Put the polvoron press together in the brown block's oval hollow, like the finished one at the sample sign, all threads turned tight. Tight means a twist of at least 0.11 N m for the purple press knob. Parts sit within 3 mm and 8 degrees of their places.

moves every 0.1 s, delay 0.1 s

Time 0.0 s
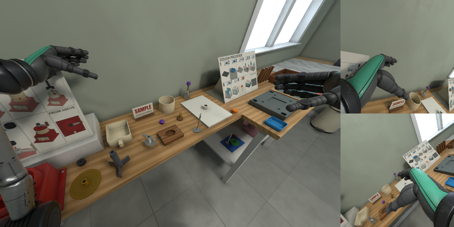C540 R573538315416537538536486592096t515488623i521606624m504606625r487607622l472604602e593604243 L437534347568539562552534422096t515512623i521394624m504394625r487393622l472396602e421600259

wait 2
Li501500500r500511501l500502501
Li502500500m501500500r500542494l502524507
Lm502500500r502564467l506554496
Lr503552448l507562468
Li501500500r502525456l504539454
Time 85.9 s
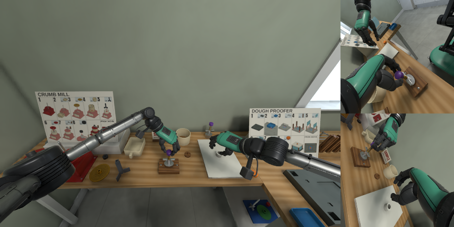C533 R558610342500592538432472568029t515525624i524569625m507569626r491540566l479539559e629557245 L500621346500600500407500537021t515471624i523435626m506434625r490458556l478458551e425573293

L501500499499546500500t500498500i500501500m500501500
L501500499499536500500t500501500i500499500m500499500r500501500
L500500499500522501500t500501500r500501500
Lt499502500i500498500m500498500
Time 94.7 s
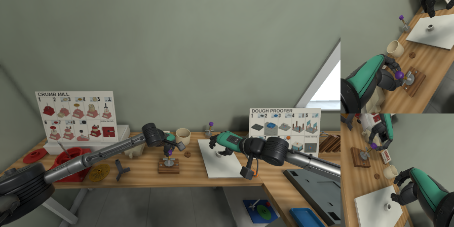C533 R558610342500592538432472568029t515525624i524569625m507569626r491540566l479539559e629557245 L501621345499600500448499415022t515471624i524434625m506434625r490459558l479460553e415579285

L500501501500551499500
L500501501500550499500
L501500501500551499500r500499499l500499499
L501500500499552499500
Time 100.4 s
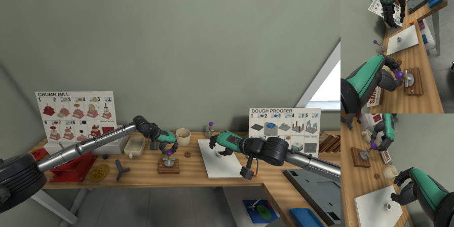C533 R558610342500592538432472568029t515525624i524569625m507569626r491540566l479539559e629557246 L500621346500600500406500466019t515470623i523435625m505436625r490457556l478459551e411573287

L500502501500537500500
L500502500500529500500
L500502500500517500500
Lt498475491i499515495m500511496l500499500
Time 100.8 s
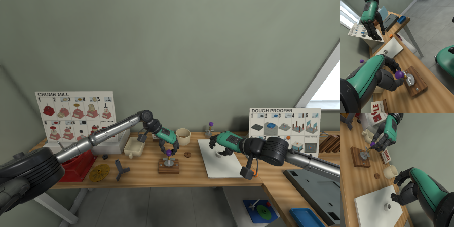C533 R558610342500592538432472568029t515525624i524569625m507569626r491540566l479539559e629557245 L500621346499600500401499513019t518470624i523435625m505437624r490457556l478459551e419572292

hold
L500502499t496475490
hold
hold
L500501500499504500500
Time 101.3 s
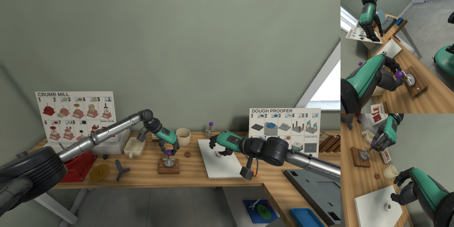C533 R558610342500592538432472568029t515525624i524569625m507569626r491540566l479539559e629557245 L500622346500600500401500515019t518470624i525435625m505437625r490457556l478458551e421572292

L500501500499507500500t495475491i497513496
L501502500500509500500e506497504
L501502500500509500500
hold
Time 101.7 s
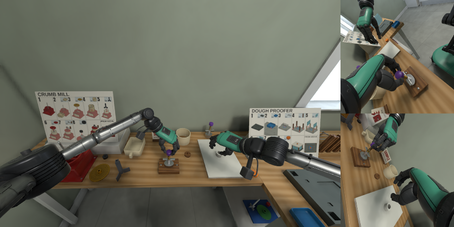C533 R558610342500592538432472568029t515525624i524569625m507569626r491540566l479539559e629557245 L501621346500600500403500524019t518470624i524435625m505437625r490457556l478458551e422571293

hold
L500502499t494475490i498514495m501510496
hold
hold
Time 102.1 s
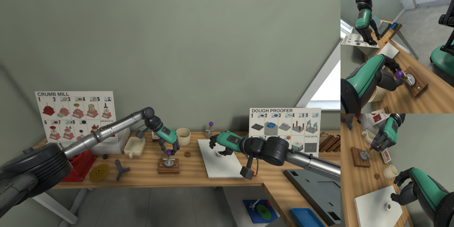C533 R558610342500592538432472568029t515525624i524569625m507569626r491540566l479539559e629557245 L500621346500600500403500526019t517470624i524435625m505436625r490457556l478458551e423571294

L500502500500503500500
L500502500500505500500t493475491
L501502500500506500500
L501502500500506500500
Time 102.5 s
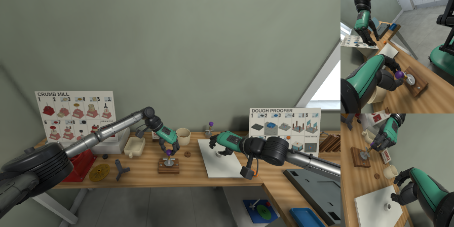C533 R558610342500592538432472568029t515525624i524569625m507569626r491540566l479539559e629557245 L500621346500600500405500530019t517470624i524435625m505436625r490457556l478458551e424571294

hold
hold
L500502499
L500502499500500500500
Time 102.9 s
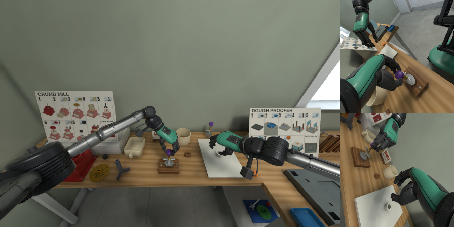C533 R558610342500592538432472568029t515525624i524569625m507569626r491540566l479539559e629557245 L501621346500600500406500533019t516470624i524435625m505436625r490457556l478458551e425570295

L500502499500492500500
L500502500499483500500
L500502500499478500500
L500502500500478500500t498481493i498510497m500509497
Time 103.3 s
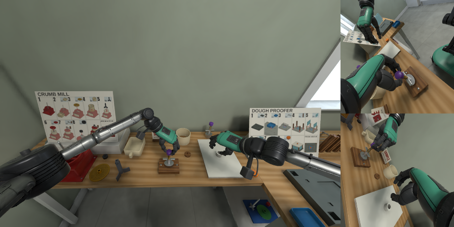C533 R558610342500592538432472568029t515525624i524569625m507569626r491540566l479539559e629557245 L501621346500600500402500517019t512470624i524436625m506435625r490457556l478458551e422571293

L500502499500486499500t501494498i499503499m500504499
Lt503501500i500499500m500501499
Lt504501500i500497500m500500499
Lt503501500i500497500m500499499
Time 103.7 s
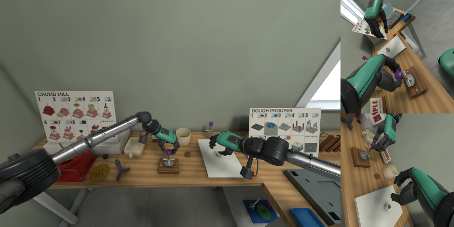C533 R558610342500592538432472568029t515525624i524569625m507569626r491540566l479539559e629557245 L501621346501600500400501501022t511472624i524436625m506434625r490457556l478458551e417572291

L500501500t502502500i500497500m500498500
Lt501506500i500494500m500494500r500501502l500501501
Lt501508501i500492501m500493501l501503503
Li500495501m500494501r500502506l500501504
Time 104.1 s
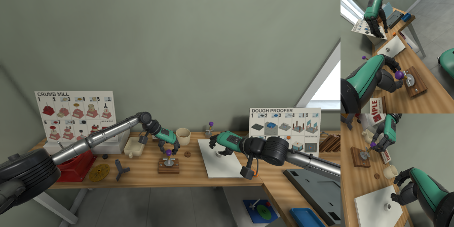C533 R558610342500592538432472568029t515525624i524569625m507569626r491540566l479539559e629557245 L501622346501600500400501501031t514476624i524430625m506430625r490458557l478458551e417572290

Lr500501504l501502504
Lt501501500l501501506
Li500499500r500502503l501501504
Lr500502503l500500503
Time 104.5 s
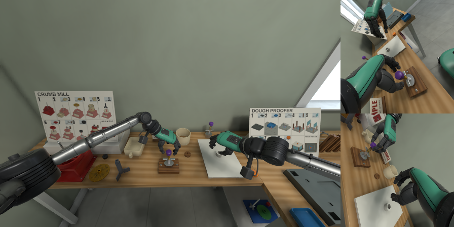C533 R558610342500592538432472568029t515525624i524569625m507569626r491540566l479539559e629557245 L501622346501600500400501501039t515481625i524426626m506426625r490459561l479461557e417572290

Lr500501503
Ll500500501
Lr500499501
Lr500499501
L500498500r500499501
L500492500
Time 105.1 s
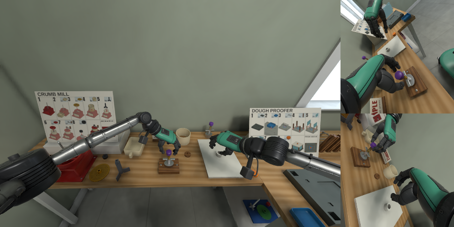C533 R558610342500592538432472568029t515525624i524569625m507569626r491540566l479539559e629557245 L501622346501600500400501501040t515481624i524425626m506426625r490460565l478461559e417572290

L499484500r500500501e496490502
L496475498502497500500
L492469496503494499500
L486473494505490497500
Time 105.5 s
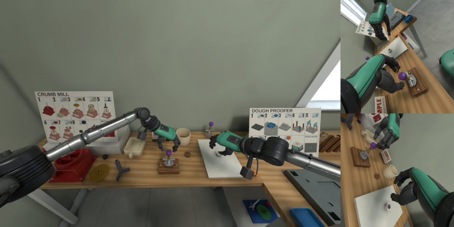C533 R558610342500592538432472568029t515525624i524569625m507569626r491540566l479539559e629557245 L499614345501600502400501498040t515481624i524425626m506426625r490460566l478461559e415569291

L482480492507487496500
L479485491508485496500
L479487491508485496500
L478490490507485496500
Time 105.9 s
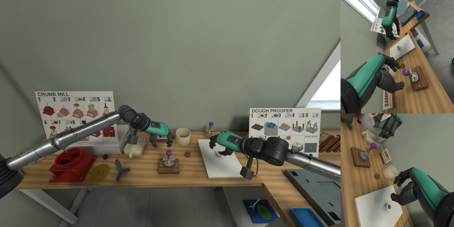C533 R558610342500592538432472568029t515525624i524569625m507569626r491540566l479539559e629557245 L492605343505599513402507479040t515481624i524425626m506426625r490460566l478461559e403566283

L477492490507485496500
L476494490507485496500
L475497489507485496500
L475498489507484496500
